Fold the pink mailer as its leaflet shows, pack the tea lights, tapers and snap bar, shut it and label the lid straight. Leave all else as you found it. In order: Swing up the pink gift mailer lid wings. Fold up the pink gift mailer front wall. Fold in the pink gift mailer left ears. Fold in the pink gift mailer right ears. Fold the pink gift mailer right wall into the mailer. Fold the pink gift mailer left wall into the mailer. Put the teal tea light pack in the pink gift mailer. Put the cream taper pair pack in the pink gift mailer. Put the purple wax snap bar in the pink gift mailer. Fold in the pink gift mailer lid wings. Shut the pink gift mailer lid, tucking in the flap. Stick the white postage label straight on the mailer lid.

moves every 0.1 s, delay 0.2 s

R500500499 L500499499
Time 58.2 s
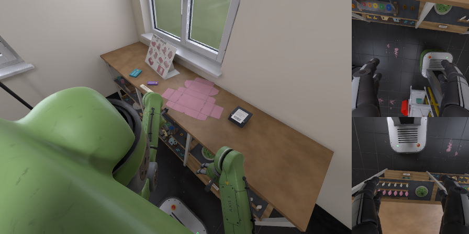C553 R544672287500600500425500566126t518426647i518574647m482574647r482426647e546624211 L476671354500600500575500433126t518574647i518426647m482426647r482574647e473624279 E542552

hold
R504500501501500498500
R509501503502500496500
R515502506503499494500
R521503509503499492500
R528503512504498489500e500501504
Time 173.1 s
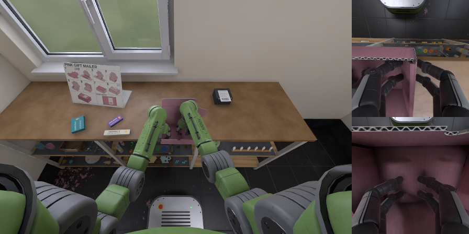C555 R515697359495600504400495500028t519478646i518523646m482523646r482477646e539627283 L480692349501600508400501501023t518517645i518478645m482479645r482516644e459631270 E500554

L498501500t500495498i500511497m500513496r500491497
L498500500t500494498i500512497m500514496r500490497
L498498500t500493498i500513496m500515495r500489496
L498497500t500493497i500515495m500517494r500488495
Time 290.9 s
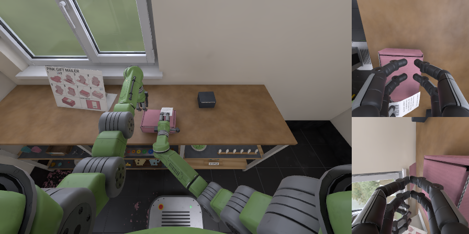C555 R483670372502520598500598480000t518494645i518504646m482505646r482495646e536646257 L449669388500600500502500600013t518515646i518486647m482486647r482514647e451601310 E500554

R500500499
hold
hold
hold
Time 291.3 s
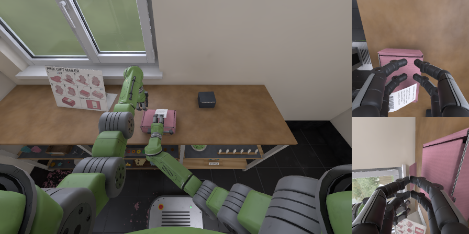C555 R477671369502520598500598480000t518494645i518504646m482505646r482495646e533645258 L449669388500600500502500600013t518515646i518486647m482486647r482514647e451601310 E500554

R502499499 L501498498
R503500500 L502498498
hold
L502499499
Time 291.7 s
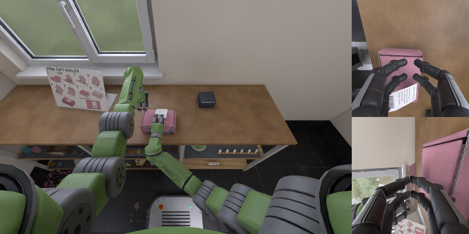C555 R477671369502520598500598480000t518494645i518504646m482505646r482495646e533645258 L449669388500600500502500600013t518515646i518486647m482486647r482514647e451601310 E500554

hold
hold
R499505499500501500500
R497511500499502500500
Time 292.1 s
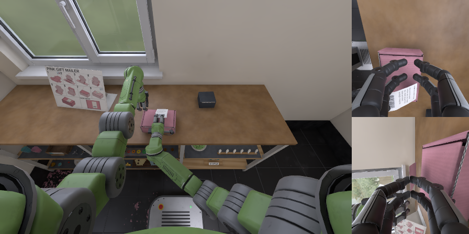C555 R477671370502520598500598480000t518494645i518504646m482505646r482495646e533645258 L450669388500600500502500600013t518515646i518486647m482486647r482514647e451601310 E500554

R498514500498502500500
R499514499496501501500
R500513497493500501500
R500511495492500501500
